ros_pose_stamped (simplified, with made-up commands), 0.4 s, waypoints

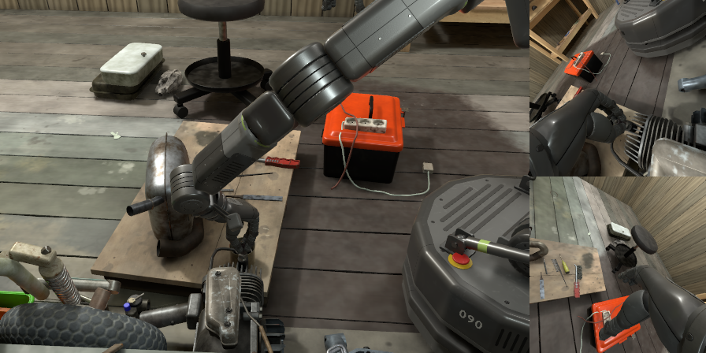R 604 6 602, 0 0 -100, 100 0 0, 96, tips 15 -12 123, 21 106 124, 4 106 125, -13 107 122, -28 104 102. L 407 498 248, 0 0 -100, -4 100 0, 1, tips 16 -38 124, 24 -53 125, 6 -56 125, -10 -43 56, -22 -42 51. Camera -199 960 965, 62 -53 -58, -65 -76 0
right_pose: {position: {x: 0.6040, y: 0.0056, z: 0.6018}, orientation: {x: -0.707, y: -0.707, z: 0.002, w: 0.000}}
right_gripper: {position: 0.0960}
right_thumb: {thumb_x: 0.0149, thumb_y: -0.0120, thumb_z: 0.1231}
right_index: {index_x: 0.0211, index_y: 0.1056, index_z: 0.1242}
right_middle: {middle_x: 0.0039, middle_y: 0.1063, middle_z: 0.1253}
right_ring: {ring_x: -0.0126, ring_y: 0.1067, ring_z: 0.1216}
right_little: {little_x: -0.0282, little_y: 0.1044, little_z: 0.1022}
left_pose: {position: {x: 0.4066, y: 0.4978, z: 0.2478}, orientation: {x: 0.020, y: -1.000, z: 0.001, w: 0.001}}
left_gripper: {position: 0.0012}
left_thumb: {thumb_x: 0.0159, thumb_y: -0.0383, thumb_z: 0.1241}
left_index: {index_x: 0.0238, index_y: -0.0529, index_z: 0.1252}
left_middle: {middle_x: 0.0057, middle_y: -0.0560, middle_z: 0.1252}
left_ring: {ring_x: -0.0099, ring_y: -0.0434, ring_z: 0.0556}
left_little: {little_x: -0.0219, little_y: -0.0419, little_z: 0.0506}

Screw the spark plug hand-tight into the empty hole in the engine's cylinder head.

right_pose: {position: {x: 0.6036, y: 0.0057, z: 0.6026}, orientation: {x: -0.707, y: -0.707, z: 0.001, w: 0.000}}
left_pose: {position: {x: 0.4079, y: 0.4978, z: 0.2480}, orientation: {x: 0.020, y: -1.000, z: 0.001, w: 0.002}}
left_gripper: {position: 0.0000}
left_thumb: {thumb_x: 0.0119, thumb_y: -0.0453, thumb_z: 0.1221}
left_index: {index_x: 0.0228, index_y: -0.0519, index_z: 0.1242}
left_middle: {middle_x: 0.0057, middle_y: -0.0510, middle_z: 0.1232}
left_ring: {ring_x: -0.0100, ring_y: -0.0436, ring_z: 0.0554}
left_little: {little_x: -0.0211, little_y: -0.0410, little_z: 0.0512}
